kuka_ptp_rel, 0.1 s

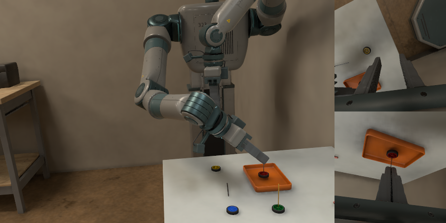R joints 56 10 -40 56 -97 89 105, 700 20 70, -20 70 -68, -96 -26 1, 1. L joints 122 -7 -133 100 125 -45 155, 520 -79 155, 0 1 -100, -97 26 0, 44. Torso joints 724. Camera 1529 -245 458, -96 0 -27, 3 100 -8

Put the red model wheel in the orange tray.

R: PTP_REL {A1 -0.13, A2 0.00, A3 -0.05, A4 0.00, A5 -0.03, A6 -0.12, A7 -0.09}
R: GRIP(0.0)
